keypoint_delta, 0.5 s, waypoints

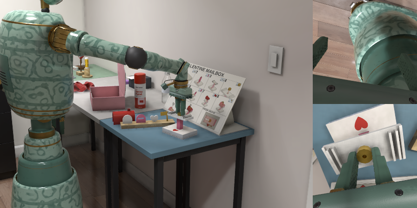R 115 596 1907, 1 100 -1, -61 1 79, 23. L -530 781 2181, 0 100 0, 55 0 -83, 110. Base. Camera 1484, 0 28 96, 100 0 0

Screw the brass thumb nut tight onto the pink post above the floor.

R501499501477501513520501484 L500500500 B500500500
